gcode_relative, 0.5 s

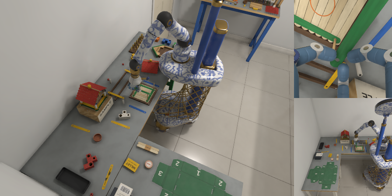R 360 366 108, 0 1 -100, 24 97 1, 17, tips 0 -19 133, 13 8 132, -13 8 131. Base. Camera 140 1222 1183, 9 -59 -80, -98 -19 3

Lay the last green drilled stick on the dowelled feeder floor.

G91 G1 X12.2 Y-6.6 Z-7.1 A0.0 B0.0 C0.0 S2.3
